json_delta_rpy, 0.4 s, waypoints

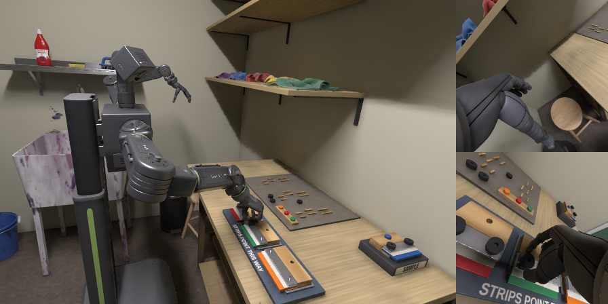R 433 -418 56, 0 0 -100, 95 -31 0, 16, tips 5 19 104, 19 58 105, 6 38 59, -8 35 52, -19 34 47. L 378 448 372, 0 0 -100, -100 0 0, 81, tips 13 10 103, 18 -89 104, 3 -90 105, -11 -90 102, -24 -88 86. Base. Camera 27 -1065 559, 39 87 -31, 92 -40 6

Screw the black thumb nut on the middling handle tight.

{"right": {"position": {"x": 0.1, "y": -0.1, "z": 0.0}, "grip": 0.00, "thumb": {"thumb_x": 1.2, "thumb_y": 17.8, "thumb_z": -1.0}, "index": {"index_x": 0.5, "index_y": -18.2, "index_z": -4.0}, "middle": {"middle_x": 0.0, "middle_y": 0.0, "middle_z": -0.4}, "ring": {"ring_x": 0.0, "ring_y": 0.0, "ring_z": -0.4}, "little": {"little_x": 0.2, "little_y": 0.0, "little_z": 0.1}}, "left": {"position": {"x": 0.0, "y": 0.1, "z": -0.1}}}
